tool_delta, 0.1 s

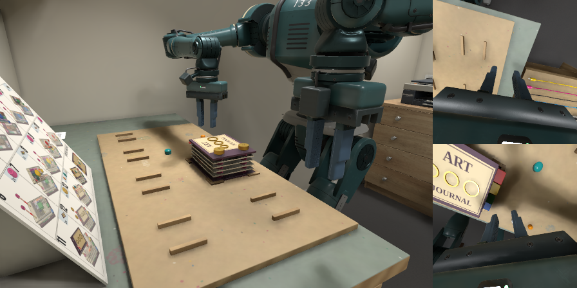R -29 195 768, -1 100 0, -91 -1 42, 28. L 156 155 356, 0 100 1, 44 1 -90, 34. Base. Camera 1097, 0 32 95, 100 1 0

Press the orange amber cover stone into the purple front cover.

R459528512500499458500 L500500500500500500500 B500500500
